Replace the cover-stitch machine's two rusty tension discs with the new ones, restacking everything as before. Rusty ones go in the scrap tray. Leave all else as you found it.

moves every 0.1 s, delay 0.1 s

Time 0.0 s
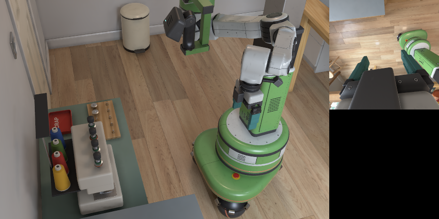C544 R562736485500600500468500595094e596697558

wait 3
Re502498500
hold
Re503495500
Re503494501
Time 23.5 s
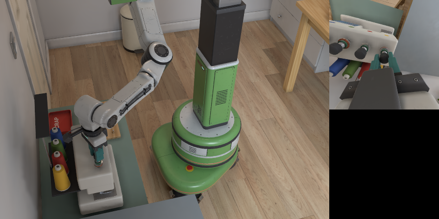C544 R437785485500600500561500421026e491722548

hold
hold
hold
hold
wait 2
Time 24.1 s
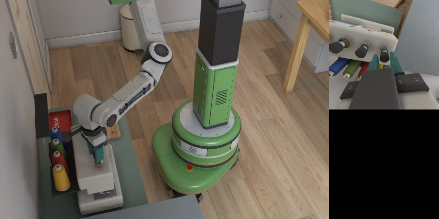C544 R437784485500600500561500421034e491721547

R500500500500514500500
R500500500500530500500
R500500500500543500500e502493498
R500500500500550500500
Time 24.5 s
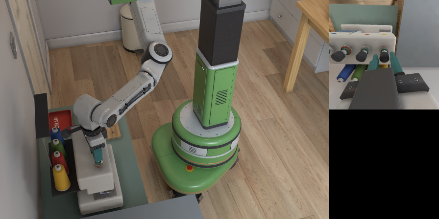C544 R437784485500600500536500407034e491721547

R501500500500554500500
R500500501501555500500e502494499
R500500501501554500500
R500500500500554500500
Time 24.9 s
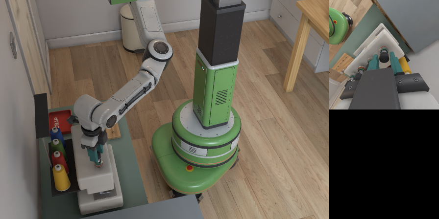C544 R437784485500600500459500409034e492718546

R501500500500555500500e501494498
R501499500500555500500
R500499500500554500500
R500500500500554500500e501494498
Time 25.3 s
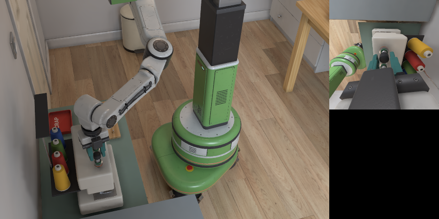C544 R437784485500600500406500466034e492716546

R500500500500555500500
R501500500500555500500
R500500500500555500500e500496499
R500500500500554500500
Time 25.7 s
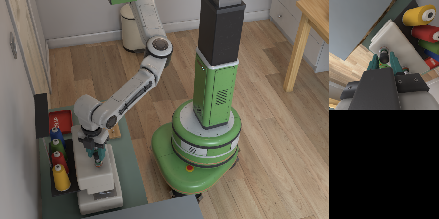C544 R437784485500600500410500544034e492714545

R500500500500554500500
R500500500500555500500e500495498
R500500500500555500500
R501500500500555500500
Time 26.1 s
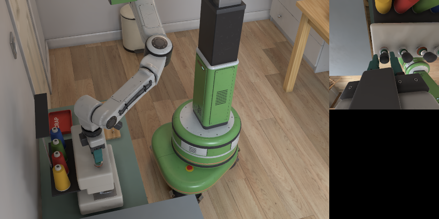C544 R437785485500600500469500595034e492712545

R500500501500555500500e500496499
R500500501500554500500
R500500500500554500500
R500500500500555500500e500496499
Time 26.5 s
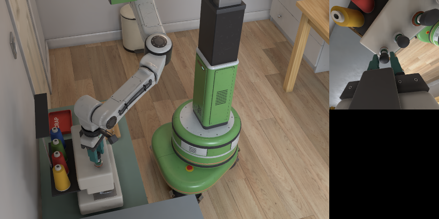C544 R437785485500600500547500588034e492711544

R500499500500555500500
R500499500500555500500
R500501500500554500500e500496499
R500501500500553500500
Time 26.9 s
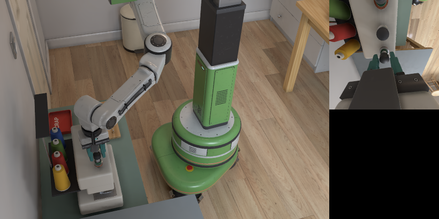C544 R437785485500600500596500527034e492710544

R500500500500547500500
R500499501500538500500
R500499501500522500500
hold
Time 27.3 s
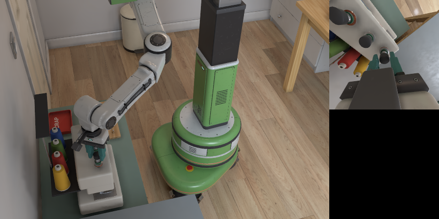C544 R437785485501600500594499466034e492709544

hold
hold
R500500500500500501466
hold
hold
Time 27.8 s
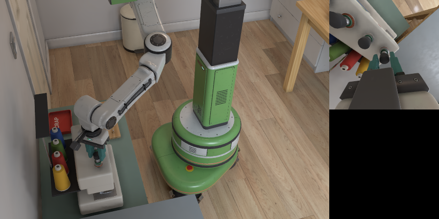C544 R437785485500600500593500463034e492709544

hold
hold
hold
hold
